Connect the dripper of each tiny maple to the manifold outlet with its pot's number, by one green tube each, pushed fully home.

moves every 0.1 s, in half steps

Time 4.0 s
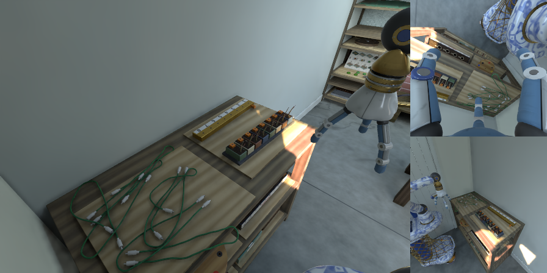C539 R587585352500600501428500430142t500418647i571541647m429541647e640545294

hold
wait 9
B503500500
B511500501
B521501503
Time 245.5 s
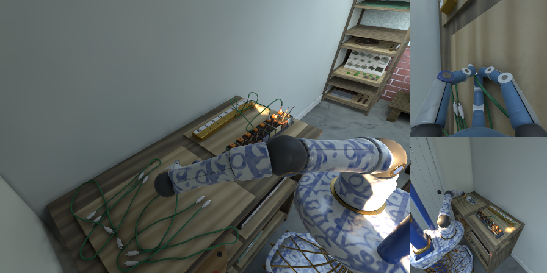C539 R470662398499567574501574433004t500486647i507504647m492505648e544586343

R500498500i495497500m502499499
R500496500t500502499i497498498m504498498
R500492500t500506498i493497496m508496496
R502490502t500507498i492496495m510495495
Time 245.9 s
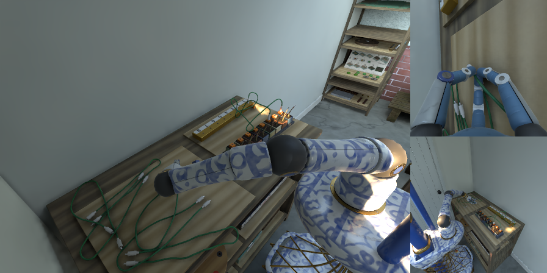C539 R470662398499567574501574433002t500486647i505502647m492504648e544585343

R502490502
R500490500m509495495
R500492500t500506498m510494495
R500494500t500506497m510494494
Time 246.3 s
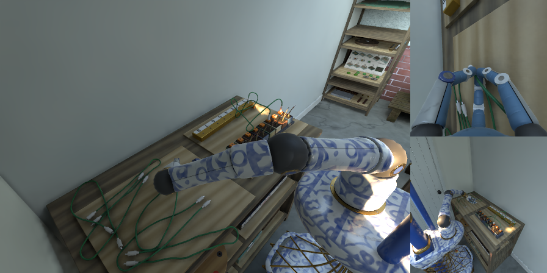C539 R470660398499567574501574433001t500487647i504501647m493504648e545584343

Ri492497495
Rt500507497m511494494
Ri491497495
Rm510493494
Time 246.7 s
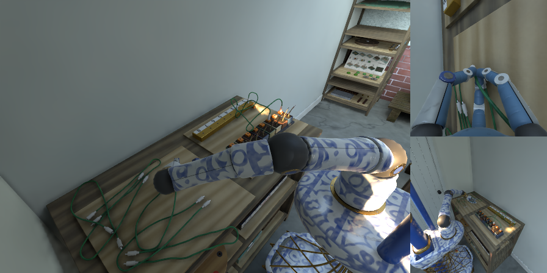C539 R470659398499567574501574433000t500488646i503500646m495505647e545584343

Rt500507497i491497495m511492493
hold
Ri490497494
Rt500505497i493498496m509493494
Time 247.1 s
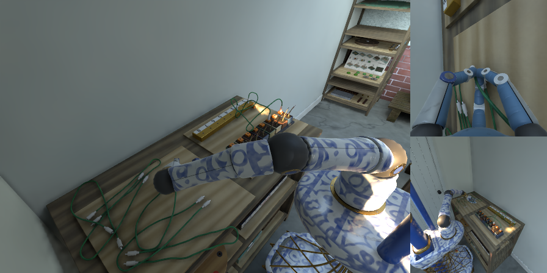C539 R470659398499567574501574433000t500489646i502499645m495505647e545584343

Rt500504498i494499497m507494495
hold
Rm508493495
hold
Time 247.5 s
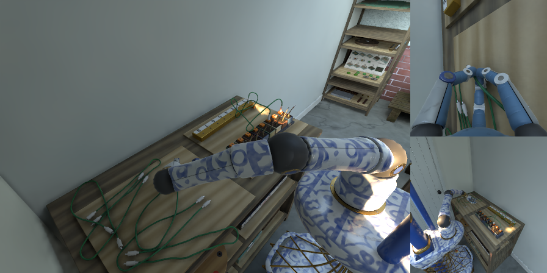C539 R470659398499567574501574433000t500488647i503499646m494505648e545584343

Rt500507497i492498496m510492494
Rt500508496i491497495m512491492
Rt500509496i489497494m513491492
Rt500510495i488496493m514490491
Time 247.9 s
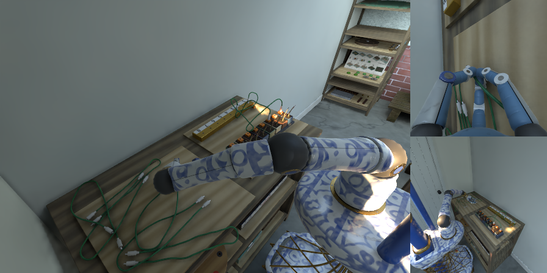C539 R470659398499567574501574433000t500488647i503499646m494505648e545584343

Rt500511495i487495492m515489490
hold
hold
Rt500509495i489496493m513491491
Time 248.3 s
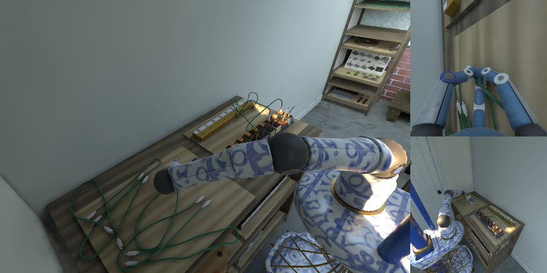C539 R470659398499567574501574433000t500489647i503499646m495505648e545584343

Rt500496499i502504500m496500500
hold
Rt500496499m496500500
Rt500495499i502503500m497501500
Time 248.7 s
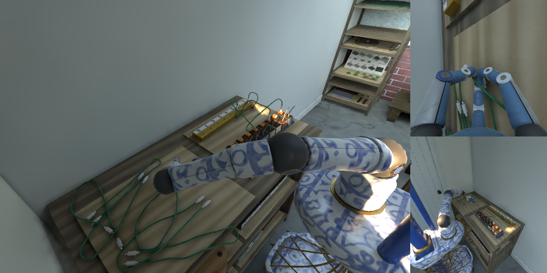C539 R470659398499567574501574433005t500485646i505502646m490505648e545584343

Rt500495500i503503500
Rt500493501i504503501m499501499
Rt500492501i504502501m501500498
Rt500494501
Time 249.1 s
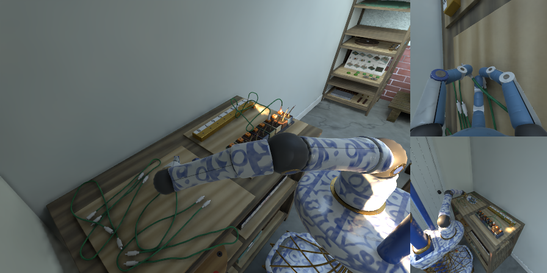C539 R470659398499567574501574433014t500477646i509505646m489506647e545584343

Rm501500500
hold
hold
hold
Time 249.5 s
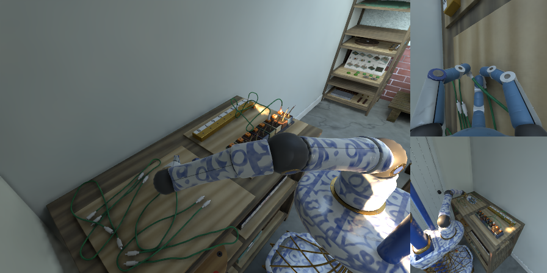C539 R470659398499567574501574433017t500474647i510505646m490506647e545584343

hold
R501504506500482500500
R503508512500466500500
R505506508500472500500
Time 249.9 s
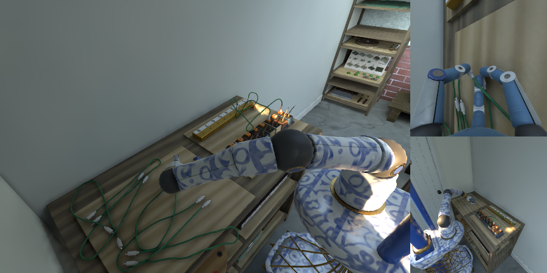C539 R470660399493567574507574434017t500474647i510505646m490506647e547579342

hold
hold
hold
hold
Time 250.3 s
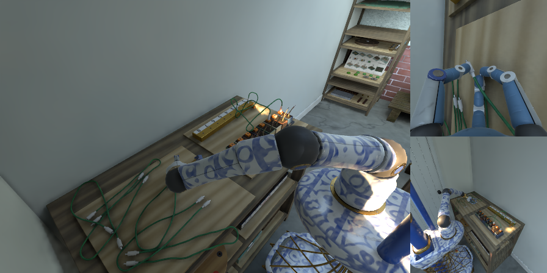C539 R470661400486567573513575435017t500474647i510505646m490506647e548578341

hold
Rt500494500i498499500m501499499
hold
Rt500494500m501499500
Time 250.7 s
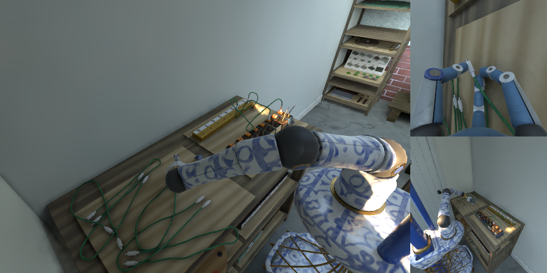C539 R470661400486567573513575435018t500469647i509505646m491506646e548578341

hold
Rt500498500
hold
hold
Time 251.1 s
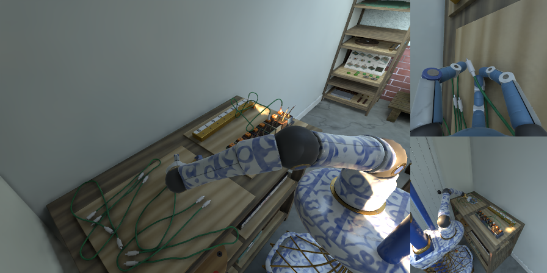C539 R470661400486567573513575435019t500466647i508504646m491506647e548578341

hold
hold
R490498503496508526500
R480496504494518551500
R480494504494518551500
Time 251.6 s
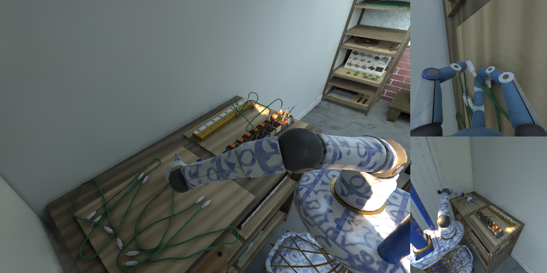C539 R468660400479565573495574433019t500466647i508504646m491506647e549577338

R484496501495512539500
R490498501496508522500
R496498500499504512500
hold
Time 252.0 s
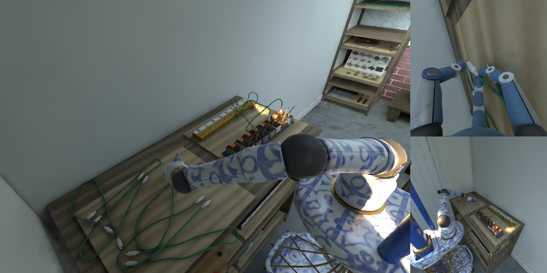C539 R465660401471562573476569432019t500466647i508504646m491505647e550579335

R500500500500500502500
hold
hold
hold
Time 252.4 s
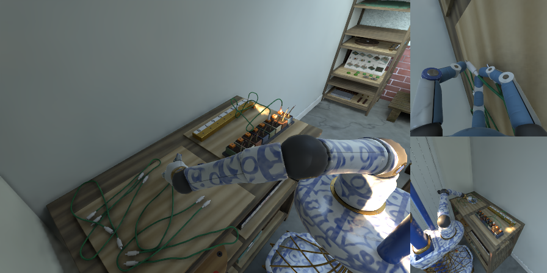C539 R465660401471562573476569432019t500466647i508504646m491505647e550579335

Rt500503502
hold
Rt500504501
Rt500507500
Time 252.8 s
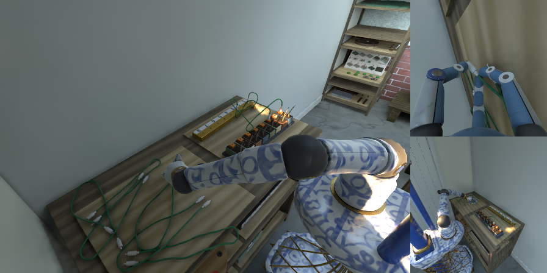C539 R465660401471562573476569432017t500470648i508504646m491505647e550579335

Rt500507499
Rt500507499
Rt500508499
Rt500507499
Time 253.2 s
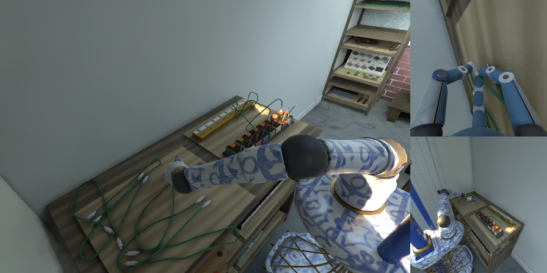C539 R465660401471562573476569432011t500479647i508505646m491506647e550579335

hold
Rt500504499
Rt500505498
hold
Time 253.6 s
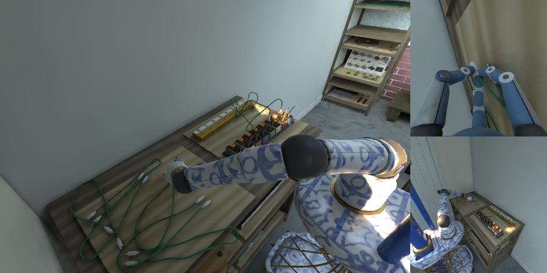C539 R465660401471562573476569432008t500483646i508505646m491506647e550579335

hold
Rt500499501m503498500
Rm505497500
R500496500m505496499
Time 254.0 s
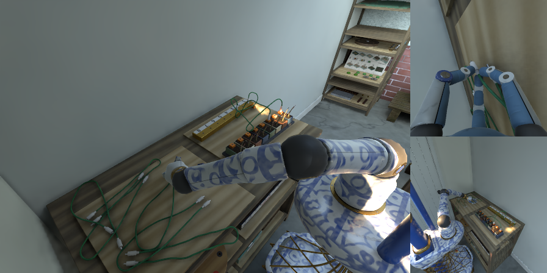C539 R465660401471562573476569432007t500483647i509505647m493505648e550579335

R500494500t500504498i494497497m506496496
R500494502t500509496i489494494m510494493
R500494502t500509496i488494494m510494493
R500494500
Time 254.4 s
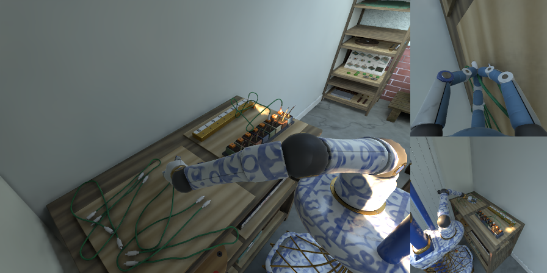C539 R465659401471562573476569432003t500487645i508503646m493502647e550578335

R502494500
hold
R500498500
hold
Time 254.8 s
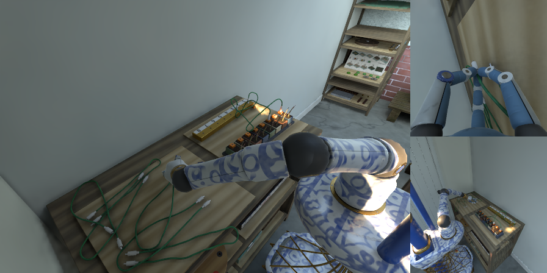C539 R465658401471562573476569432003t500487645i508503646m493502647e550577335

hold
R503480510496502502500
R508458521492506505500
R511432535487508507500
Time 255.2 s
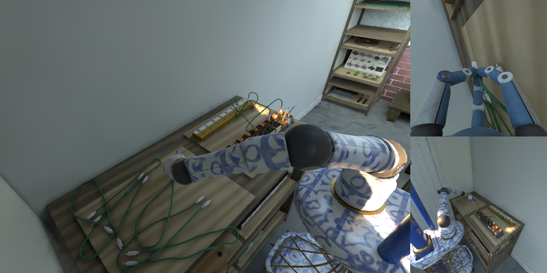C539 R466652403472564571473566430003t500487645i508503646m493502647e551574337

R512412545483510509500
R517404557477514510500
R520406567473518510500
R521416577471520512500
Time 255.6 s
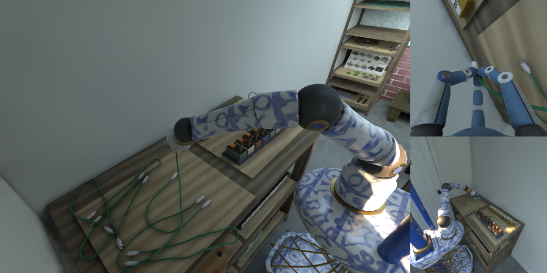C539 R469635414473572564462553424003t500487645i508503646m493502647e557558350

R523426580469522513500
R525434584467524513500
R532442588467526513500
R545452584465528511500e526480570
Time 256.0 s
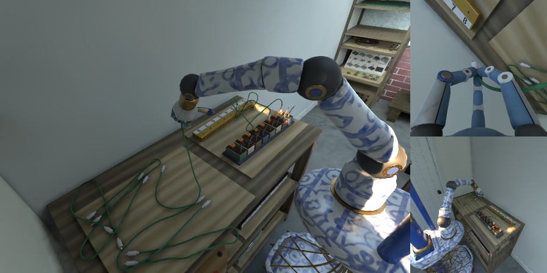C539 R474621431476583550444530423003t500487645i508503646m493502647e562550368

R561460577465528511500e531480562
R580470564469528509500
R595478552470526507500
R608488537472524504500
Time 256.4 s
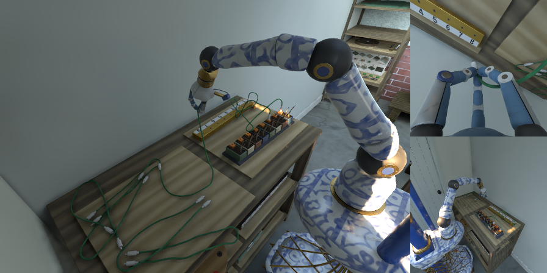C539 R490615445478591534428509431003t500487645i508503646m493502647e571544379

R613494531474524502500t500506497i488495493m512495492
R614498522476522500500t500507497i487494493m514494492
R616500522476522500500t500508496i486494491m515493490
R618500522476524500500
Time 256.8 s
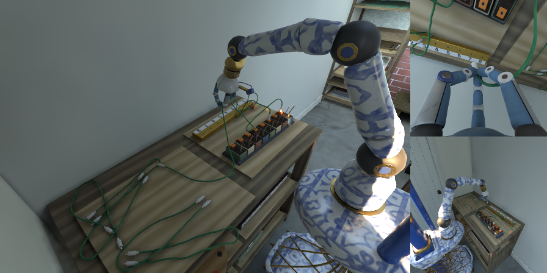C539 R518614450481596519416494446002t500488645i508503646m493502647e585536382

R618502524476524498500
R616508522478522498500i486494492
R612516523478522496500
R602538523480522496500
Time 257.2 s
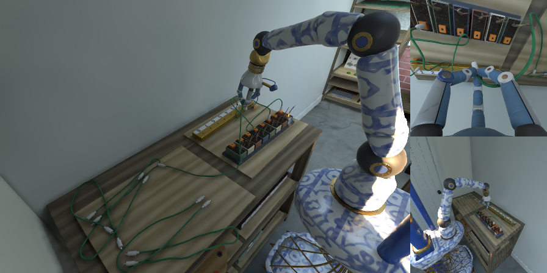C539 R542617455484599506408488462002t500488645i508503646m493502647e595533385

R586564523482520496500
R558584517486514497500t500506497i488495493m513494492
R531590511492508497500t500505498i489496494m512495493e470520531
R513568507496504498500
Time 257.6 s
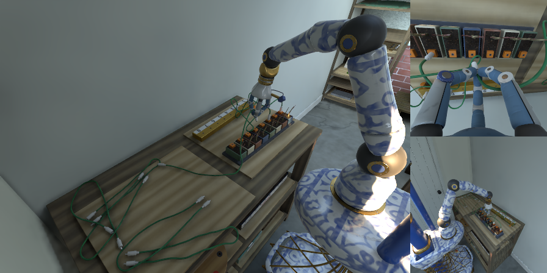C539 R553634458486599499405486472002t500488645i508503646m493502647e593535391

R504542504t500507497i488495493m513494492
R502520502i486494492m514494491
R502510502t500505498i490496495m511496494
hold
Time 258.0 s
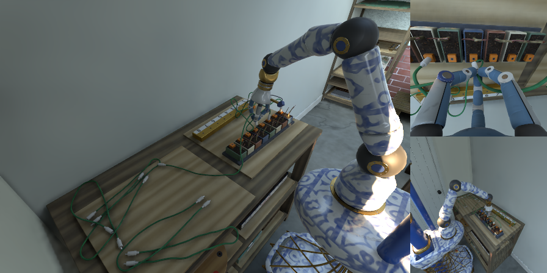C539 R553638458486599498405486472002t500488645i508503646m493503647e591537393

hold
R500500500
hold
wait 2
R498510498
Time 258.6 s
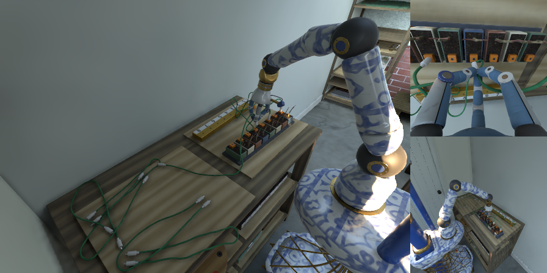C539 R553638458486599499405486472002t500488645i508503646m493503647e591537393

R498520498498500498500
R498518500
R498512502
R496508502
